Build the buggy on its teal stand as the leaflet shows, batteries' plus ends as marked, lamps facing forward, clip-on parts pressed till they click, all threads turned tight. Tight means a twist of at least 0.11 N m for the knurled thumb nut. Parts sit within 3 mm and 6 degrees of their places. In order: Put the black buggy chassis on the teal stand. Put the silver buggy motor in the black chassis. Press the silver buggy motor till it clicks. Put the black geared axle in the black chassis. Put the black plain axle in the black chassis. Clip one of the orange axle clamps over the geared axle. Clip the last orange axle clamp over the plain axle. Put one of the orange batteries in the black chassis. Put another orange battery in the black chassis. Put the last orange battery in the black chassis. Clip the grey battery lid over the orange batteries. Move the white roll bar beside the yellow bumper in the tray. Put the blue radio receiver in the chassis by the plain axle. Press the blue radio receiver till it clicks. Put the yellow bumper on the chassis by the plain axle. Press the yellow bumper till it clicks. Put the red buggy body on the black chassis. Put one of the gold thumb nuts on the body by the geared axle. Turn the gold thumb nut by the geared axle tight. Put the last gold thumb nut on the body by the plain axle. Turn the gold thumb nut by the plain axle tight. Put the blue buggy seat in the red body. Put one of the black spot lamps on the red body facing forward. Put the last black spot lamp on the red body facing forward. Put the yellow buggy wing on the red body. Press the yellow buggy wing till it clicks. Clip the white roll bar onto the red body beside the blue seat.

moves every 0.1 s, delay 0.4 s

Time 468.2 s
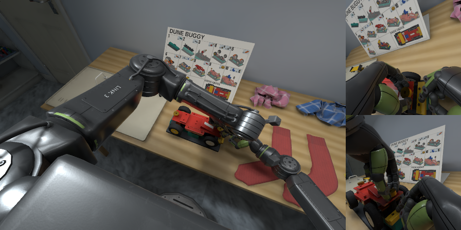C555 R555640322419552528508463593000t521544580i518542622m506543575r490540566l478539560e606609215 L549632324499600499483499401017t514470624i523437625m506438623r490460560l479460554e477563330 E522555

L501499499500513499500i500497500m500497500
L500499499500473499500
Ri501495498 L500498497501451500500i500499500e533518492
L500498498501445500500
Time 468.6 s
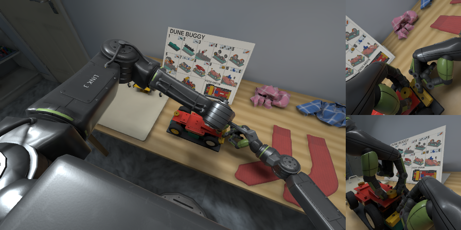C555 R555640322420553528508463593000t521544580i518541622m506543575r490540566l478539560e606609215 L549632324498600500423499436018t514471624i523437625m506439623r491460559l479460553e461557334 E522555

L501499498501444500500e543518485
L499499499501444500500t502498499
Ri500495497 L499498499501444500500
L498499499500444500500t502499500i500502501m500501502r500500506l500501506e535520478
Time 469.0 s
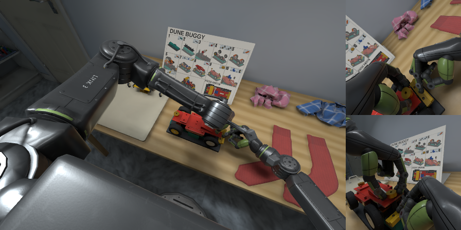C555 R555640322420552528508463593000t521544580i518541622m506543575r490540566l478539560e606609215 L549631324499600499454499411022t513473624i523435625m506436623r491460560l479460554e471563331 E522555

Ri500496498 L498500499500444501500t502496500i500499500m500498501l500501505e533508479
L498499499500452501500t501491499i500501500m500501500r499499503l500500502e530494484
L499499499501490500500t502486497i500503499m500503499r500500497l501499497
L500499501501531500500t502487497r500500497l501499497e486493511
